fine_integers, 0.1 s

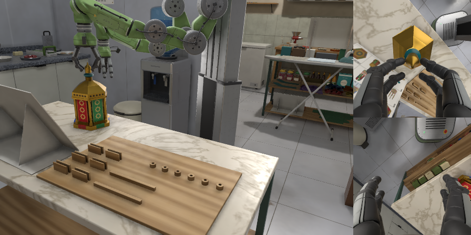R 451 -285 1000, 0 0 -100, 0 100 0, 126, tips 18 -74 147, 18 74 147, -18 74 147, -18 -74 147. L 582 19 1090, 0 1 -100, -98 22 0, 31, tips 19 24 146, 18 -23 146, -18 -23 146, -18 23 146. Base. Camera 729 1246 1315, -40 -84 -35, -91 42 3
45143,-28480,99998,-4,-31398,-25,12610,1843,-7384,14667,1842,7367,14672,-1842,7367,14672,-1842,-7366,14673,58184,1949,108986,-19621,24454,29,3064,1885,2370,14597,1842,-2293,14569,-1842,-2343,14576,-1842,2340,14555,0,0,0

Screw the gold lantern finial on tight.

45143,-28511,99969,-3,-31398,-1,12610,1843,-7381,14669,1842,7362,14675,-1842,7362,14675,-1842,-7362,14675,57810,1961,108986,-22088,22314,10,2589,1885,2234,14640,1842,-2238,14673,-1842,-2032,14660,-1842,2079,14639,1,2,3
